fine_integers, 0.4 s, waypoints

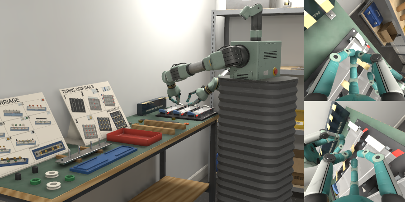R 569 -100 54, 78 22 -59, -57 -16 -81, 16, tips 0 -16 147, 13 8 146, -14 8 147. L 654 -72 54, 15 -58 -80, -2 -81 58, 0, tips 0 9 146, 10 0 147, -3 -5 145. Base. Camera -1115 2051 505, 68 -72 -16, -73 -69 0
56866,-10047,5382,-18310,13858,-6983,1568,0,-1581,14676,1346,779,14631,-1387,827,14682,65449,-7239,5375,25130,403,2029,40,0,920,14629,962,39,14675,-272,-509,14546,0,0,0

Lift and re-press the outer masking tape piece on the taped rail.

57125,-9822,5282,-18257,13951,-7023,1594,0,-1574,14677,1456,872,14682,-1329,836,14639,65403,-7256,5084,25121,402,2031,0,0,572,14510,558,299,14464,-137,-402,14429,3,3,-1
